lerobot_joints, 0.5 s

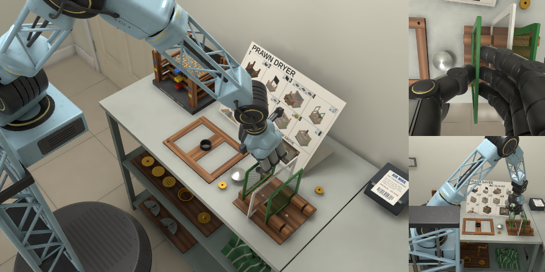R joints 76 38 26 109 -11 25 46, 487 -538 179, 27 -6 -96, -7 -100 4, 0, tips 0 -12 175, 30 10 178, 0 10 177, -30 10 178. Torso joints 589. Camera -138 -921 1066, 47 48 -74, 71 -71 0
{"j1.pos": 76.2, "j2.pos": 38.2, "j3.pos": 26.2, "j4.pos": 108.5, "j5.pos": -11.0, "j6.pos": 25.1, "j7.pos": 46.4, "grip.pos": 0, "thumb_x.pos": 0.0, "thumb_y.pos": -11.9, "thumb_z.pos": 175.3, "index_x.pos": 30.3, "index_y.pos": 9.8, "index_z.pos": 177.5, "middle_x.pos": 0.0, "middle_y.pos": 9.7, "middle_z.pos": 177.3, "ring_x.pos": -30.3, "ring_y.pos": 9.6, "ring_z.pos": 177.9, "t1.pos": 589.3}

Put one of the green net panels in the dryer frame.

{"j1.pos": 73.0, "j2.pos": 29.4, "j3.pos": 28.7, "j4.pos": 114.6, "j5.pos": -9.0, "j6.pos": 26.4, "j7.pos": 52.3, "grip.pos": 0, "thumb_x.pos": 0.0, "thumb_y.pos": 13.7, "thumb_z.pos": 161.0, "index_x.pos": 30.3, "index_y.pos": -3.0, "index_z.pos": 172.1, "middle_x.pos": 0.0, "middle_y.pos": -3.8, "middle_z.pos": 171.6, "ring_x.pos": -30.3, "ring_y.pos": -4.7, "ring_z.pos": 171.9, "t1.pos": 589.2}
